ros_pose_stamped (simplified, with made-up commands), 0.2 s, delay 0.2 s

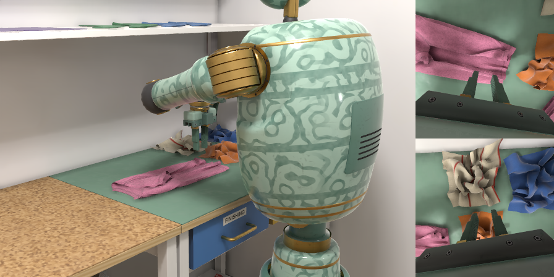R 611 -321 923, 21 4 -98, 21 -98 1, 30. L 458 -90 889, -1 0 -100, -2 -100 0, 29. Base. Camera -598 1112 1312, 63 -74 -24, -76 -65 0
right_pose: {position: {x: 0.6112, y: -0.3209, z: 0.9227}, orientation: {x: -0.989, y: -0.105, z: -0.106, w: 0.008}}
right_gripper: {position: 0.0296}
left_pose: {position: {x: 0.4579, y: -0.0898, z: 0.8888}, orientation: {x: 1.000, y: -0.008, z: -0.006, w: 0.002}}
left_gripper: {position: 0.0292}
base: {forward: 0.0000, left: 0.0000, turn_left: 0.000}

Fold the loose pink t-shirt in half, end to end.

left_pose: {position: {x: 0.4626, y: -0.1229, z: 0.8595}, orientation: {x: 1.000, y: -0.015, z: -0.005, w: 0.003}}
left_gripper: {position: 0.0322}
